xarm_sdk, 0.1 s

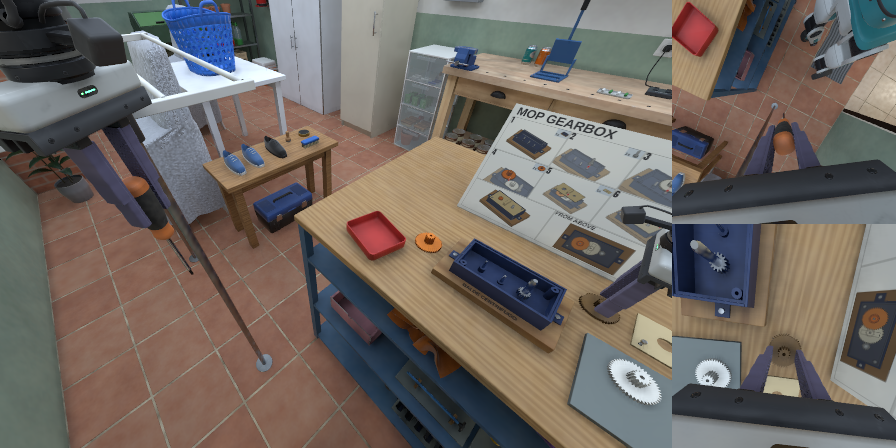R 434 -545 890, 0 0 -100, 71 -70 0, 41. L 409 270 1138, 0 0 -100, -98 18 0, 29. Camera 152 3 1371, 71 2 -70, 3 -100 0
right.set_servo_cartesian([433.5, -544.8, 889.5, -180.0, 0.0, 45.4])
right.set_gripper_position(271)
left.set_servo_cartesian([409.2, 269.9, 1138.5, 180.0, -0.2, -100.3])
left.set_gripper_position(191)

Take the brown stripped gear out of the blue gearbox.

right.set_servo_cartesian([433.5, -544.9, 924.5, -180.0, -0.1, 45.4])
left.set_servo_cartesian([409.1, 269.9, 1138.8, 180.0, -0.2, -100.3])
left.set_gripper_position(1)
